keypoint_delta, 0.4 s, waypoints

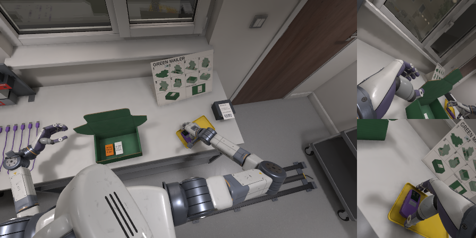R 181 1011 384, 0 100 0, -57 0 82, 96, tips 15 -10 124, 21 101 126, 4 104 125, -13 104 122, -28 103 103. L -462 868 315, 96 9 27, 26 11 -96, 36, tips 15 -21 124, 21 -72 125, 4 -72 125, -12 -73 122, -28 -75 109. Base. Camera 1793, 11 89 43, 99 -12 0

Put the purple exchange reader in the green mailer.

R500517500500501500500501500t500500500i500502500m500500500r500500500l500500501 L500500500501501495499500504t500500500i500500500m500500500r500500500l500500500 B500500500
